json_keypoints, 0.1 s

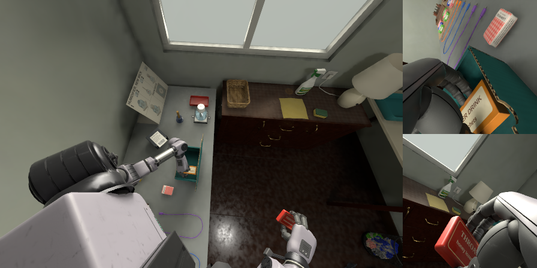R 409 -266 358, 43 9 -90, 88 19 44, 50, tips 16 14 124, 23 79 126, 5 79 126, -12 43 56, -28 40 51. L 214 228 61, 24 -33 -91, 72 69 -6, 50, tips 15 -13 124, 23 -78 125, 5 -79 125, -12 -43 56, -28 -40 51. Base. Camera 198 46 1011, 26 31 -91, 77 -64 0
{"right": {"points": [358.3, -276.3, 466.4, 378.8, -272.0, 343.2, 440.1, -259.2, 373.5], "thumb": [15.7, 14.1, 124.2], "index": [23.3, 78.6, 125.6], "middle": [5.0, 78.7, 125.5], "ring": [-11.8, 42.7, 55.9], "little": [-27.8, 40.3, 50.8]}, "left": {"points": [184.4, 267.8, 170.6, 239.0, 252.0, 59.3, 188.3, 203.7, 63.4], "thumb": [14.7, -13.4, 124.3], "index": [23.3, -78.3, 125.5], "middle": [5.0, -78.8, 125.4], "ring": [-11.8, -42.6, 55.7], "little": [-27.7, -40.1, 50.9]}, "base": [0.0, 0.0, 0.000]}

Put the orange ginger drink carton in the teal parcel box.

{"right": {"points": [358.3, -276.3, 466.5, 385.4, -270.5, 346.6, 433.5, -260.4, 370.3], "thumb": [17.9, 36.2, 120.1], "index": [22.4, 66.5, 123.4], "middle": [5.0, 67.7, 123.2], "ring": [-11.6, 42.8, 55.8], "little": [-27.4, 39.5, 51.3]}, "left": {"points": [185.7, 265.8, 140.8, 235.3, 245.8, 29.9, 195.2, 207.5, 32.7], "thumb": [16.0, -35.4, 121.2], "index": [22.4, -67.1, 124.0], "middle": [5.0, -67.5, 122.9], "ring": [-11.6, -42.6, 55.7], "little": [-27.5, -40.2, 50.8]}, "base": [0.0, -0.1, 0.000]}
